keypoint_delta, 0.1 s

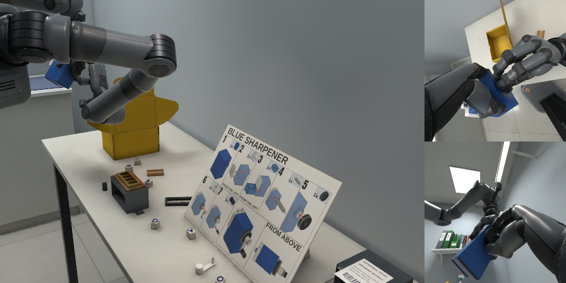R -451 298 1382, -82 -8 57, 28 -92 28, 38, tips 16 19 124, 26 72 124, 6 73 124, -14 43 56. L -494 305 1399, -40 79 -47, -40 -61 -68, 51, tips 18 -15 124, 27 -82 125, 6 -83 125, -16 -82 121. Base. Camera 661, 1 37 93, 100 -3 0

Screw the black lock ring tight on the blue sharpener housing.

R498500500504488503496513495t501502500i500500500m500500500r500500500 L500499498507509511495491491t507446476i498534491m500520495r496507499 B500500500
